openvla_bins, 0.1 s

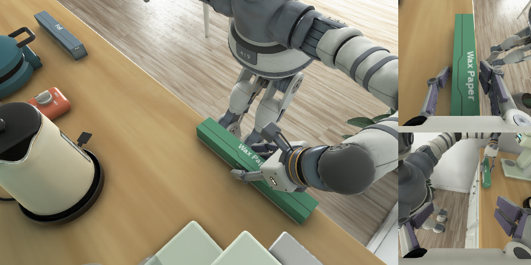R -72 -359 658, 58 80 13, -66 56 -50, 120. L 110 67 572, -39 7 92, 74 -57 36, 63. Camera 1449, -6 -59 -81

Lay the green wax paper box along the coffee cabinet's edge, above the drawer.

128 128 128 128 128 128 255 128 127 127 128 128 128 173
